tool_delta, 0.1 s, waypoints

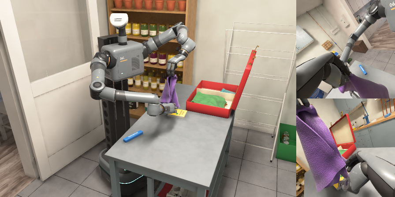R 121 797 1502, -2 46 89, 100 0 2, 38, tips 17 20 123, 26 74 125, 6 74 124, -15 74 121. L 137 578 1540, -18 97 -16, 72 24 65, 0, tips 15 -43 121, 24 -54 124, 6 -58 125, -13 -50 121. Base. Camera 1748, -1 44 90, 100 2 0

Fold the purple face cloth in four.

R500500500501499499501t500500500i500500500m500501500r500500500 L499500500500500499500t506477489i498517492m500509495r500499500 B500500500
